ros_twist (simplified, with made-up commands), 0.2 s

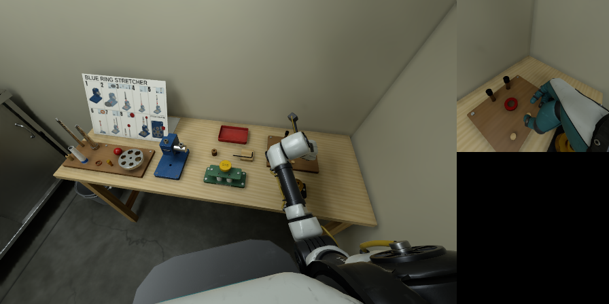R 487 -398 924, 47 3 -88, -5 -100 -6, 16, tips 15 25 124, 16 68 125, 6 43 74, -10 40 65, -21 39 59. Base. Camera 65 -19 1543, 60 -12 -79, -20 -98 0

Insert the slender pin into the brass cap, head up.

twist: {linear: {x: 0.100, y: -0.031, z: -0.001}, angular: {x: -0.02, y: -0.47, z: 0.18}}
gripper: {position: 0.009}
thumb: {thumb_x: 0.003, thumb_y: 0.008, thumb_z: -0.002}
index: {index_x: 0.003, index_y: -0.008, index_z: -0.003}
middle: {middle_x: 0.000, middle_y: 0.002, middle_z: -0.007}
ring: {ring_x: 0.000, ring_y: 0.000, ring_z: 0.000}
little: {little_x: -0.001, little_y: -0.005, little_z: -0.003}
cmd_vel: {linear: {x: 0.000, y: 0.000}, angular: {z: 0.00}}
